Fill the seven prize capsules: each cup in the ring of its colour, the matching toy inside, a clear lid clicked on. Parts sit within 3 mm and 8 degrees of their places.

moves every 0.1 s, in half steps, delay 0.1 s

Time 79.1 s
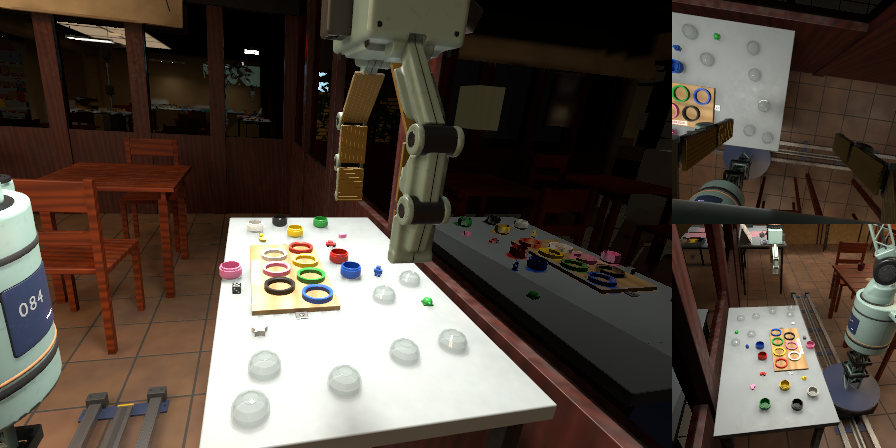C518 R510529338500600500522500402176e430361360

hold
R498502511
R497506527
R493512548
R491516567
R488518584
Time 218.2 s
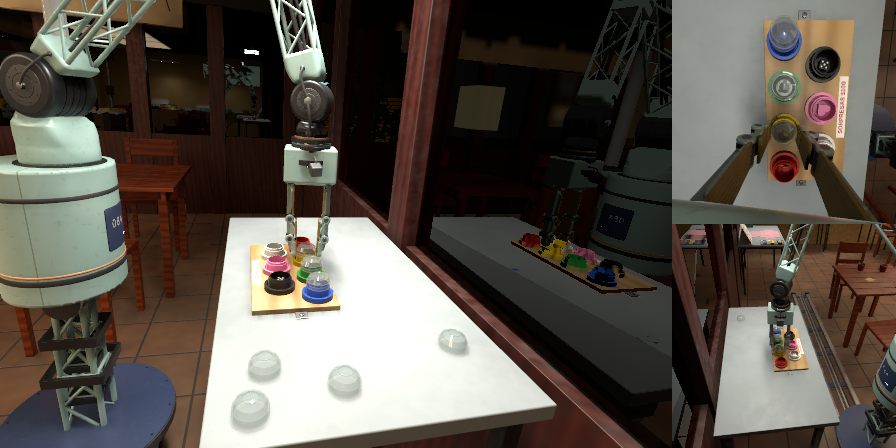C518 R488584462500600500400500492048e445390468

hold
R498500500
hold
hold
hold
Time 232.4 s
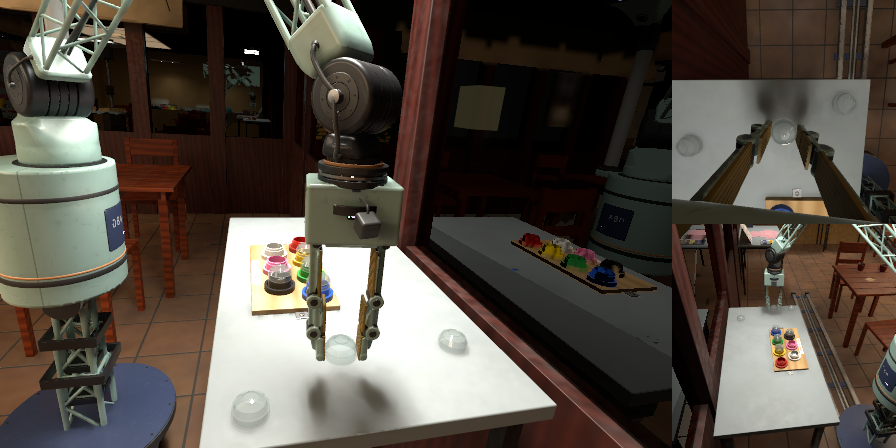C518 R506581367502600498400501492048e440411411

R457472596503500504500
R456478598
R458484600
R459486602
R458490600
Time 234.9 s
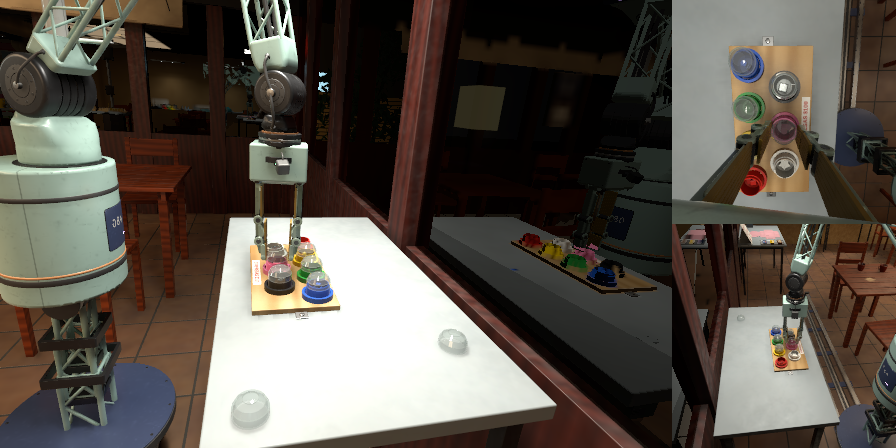C518 R472582448500600500400500492048e437385457

hold
hold
hold
hold
R500514500
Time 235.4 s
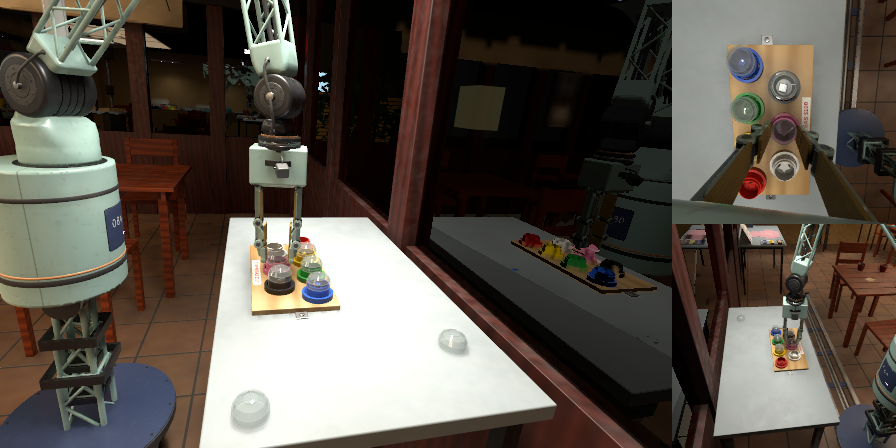C518 R472583447500600500400500492048e438386457

R500524500
R500524500
hold
hold
R500510500
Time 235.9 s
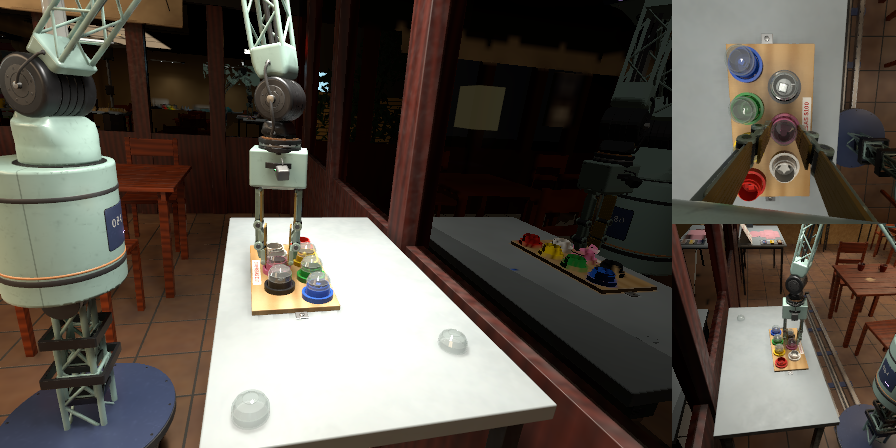C518 R472585447500600500400500492048e439387456

R500502500500500500520
hold
hold
hold
R500498500
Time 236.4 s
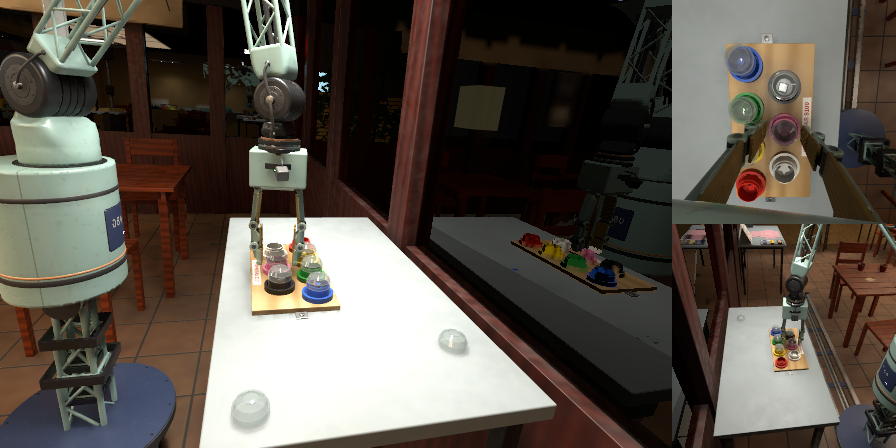C518 R472585447500600500400500492068e439387456

hold
hold
hold
R500478500
R501460494
R500456469
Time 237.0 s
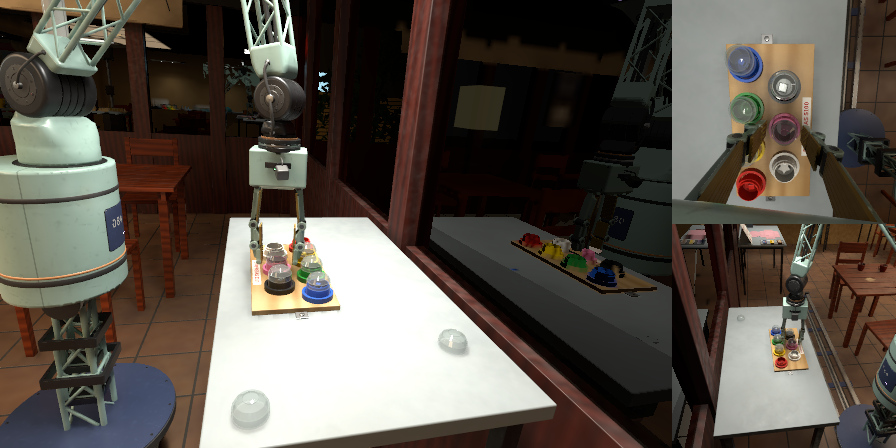C518 R472583447500600500400500492068e438386457

R503468442
R506478415502500502500
R507482399
R507490389
R507492387
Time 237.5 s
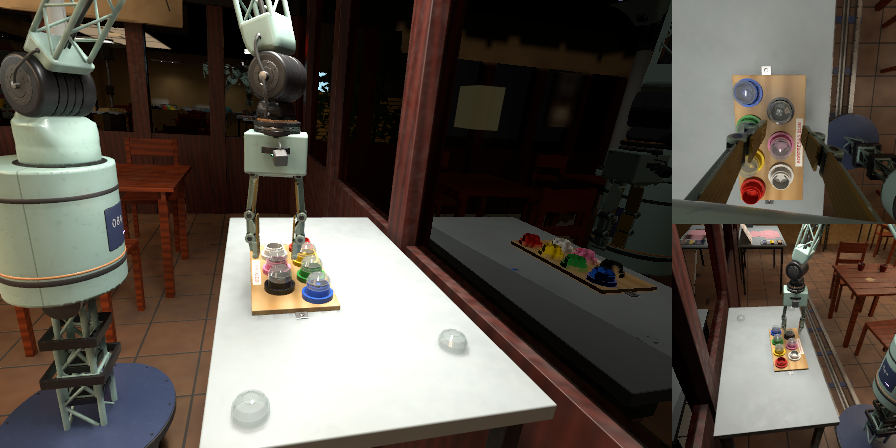C518 R473574428500600502400500492068e429382443

R508496384
R506498385
R506500385
R506502385
R509506386
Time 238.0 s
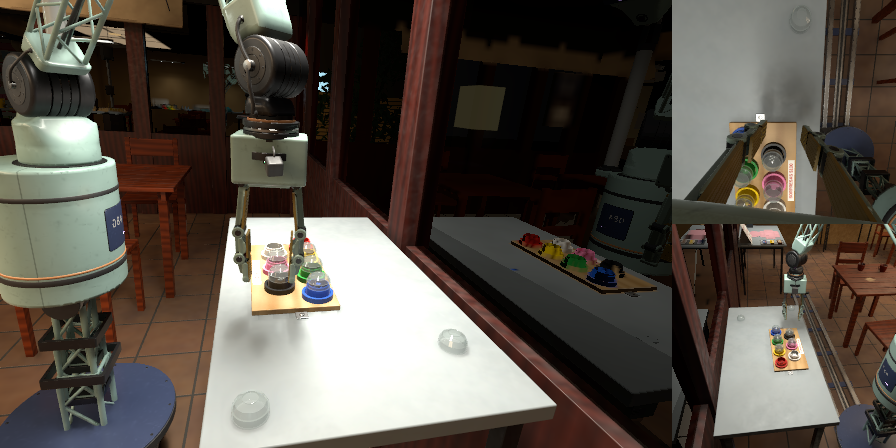C518 R474573401500600503400500492068e426385428

R507508387
R507508387
R507510387
R508516384
R507520389
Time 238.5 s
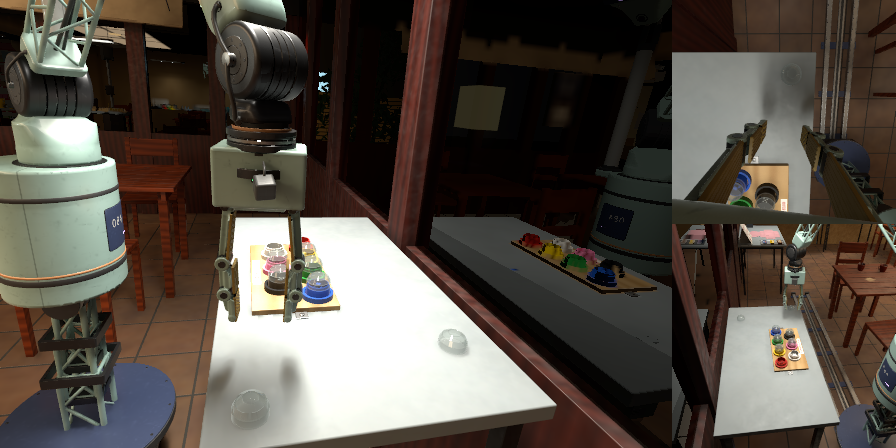C518 R476575371500600503400500492068e423394411

R507526399
R506530413
R505534440
R504534467
R502524489
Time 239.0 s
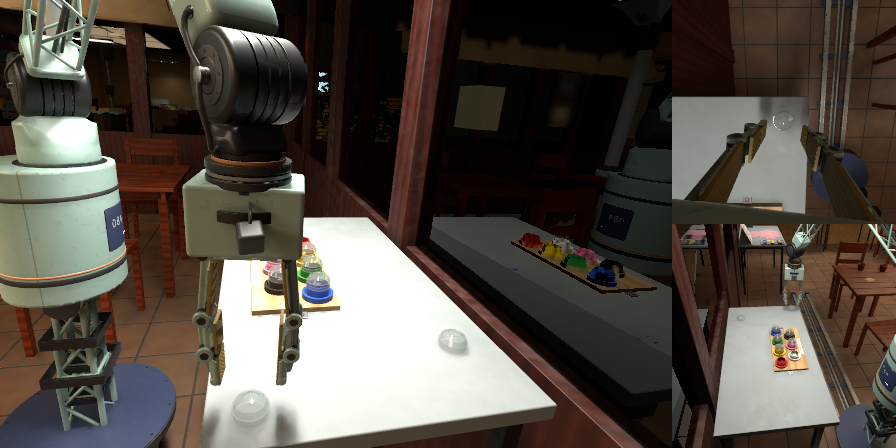C518 R477581346499600503400500492068e423406396

R502510498
hold
hold
R502520500498500500500
R504536499
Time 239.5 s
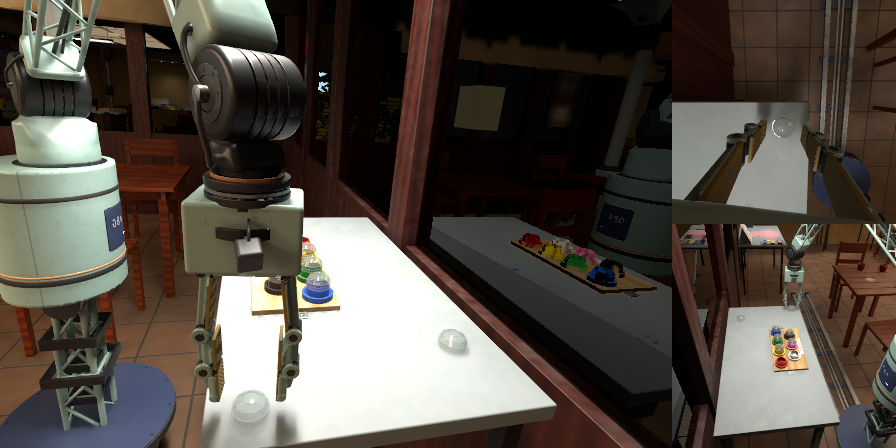C518 R478584345500600501400500492068e424407395

R504542499498500500500
R500532502
R500516502
R500506500
hold
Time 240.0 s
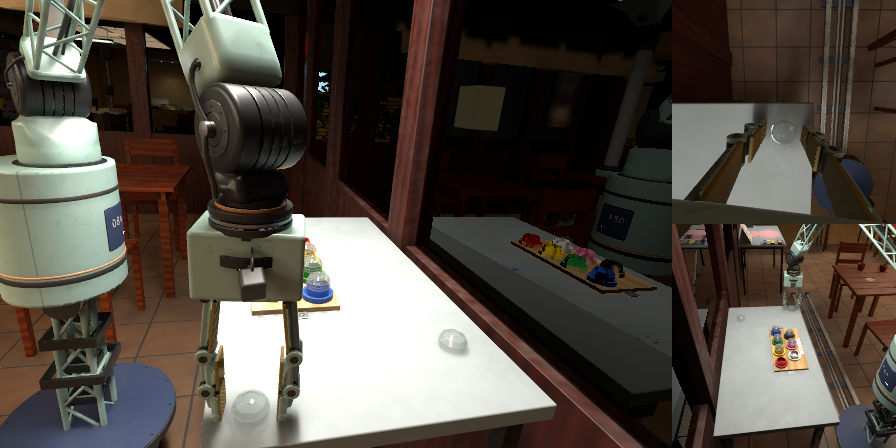C518 R478592345499600500400499492068e428413393

R500500500500500498474
hold
hold
hold
hold
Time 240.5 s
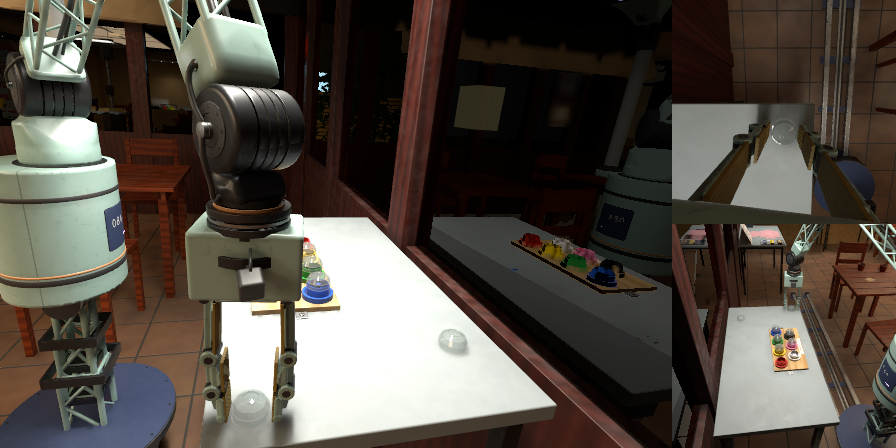C518 R478592345500600500400500492049e427412393

hold
hold
R500500500500500500490
hold
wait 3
R500478502
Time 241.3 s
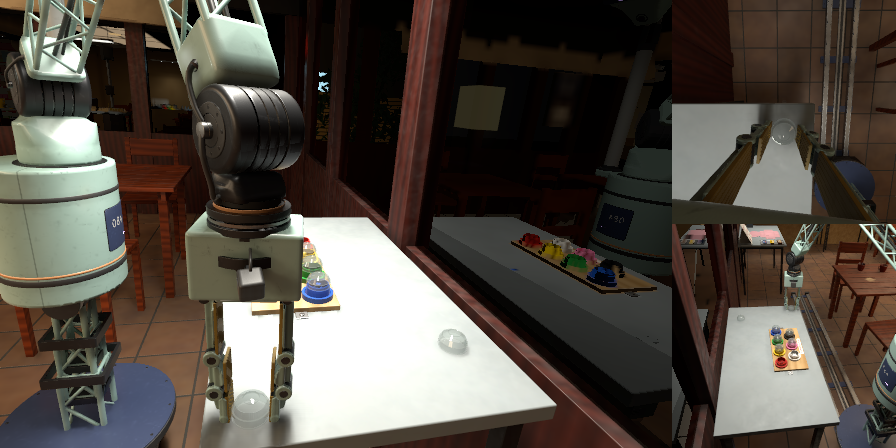C518 R478592345500600500400500492048e427412393

R500456508500500502500
R496444533
R495452558
R492458585
R489464602
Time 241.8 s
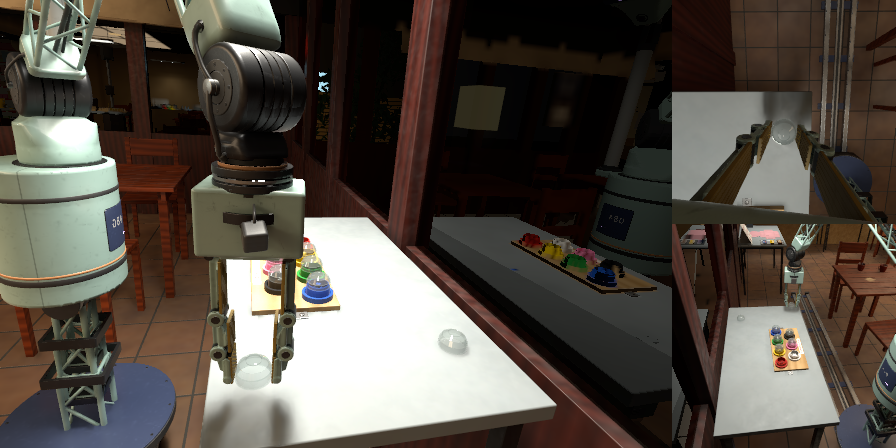C518 R477582354500600499400500492048e425404399

R491474610
R491478612
R489482612
R489486614
R489490614
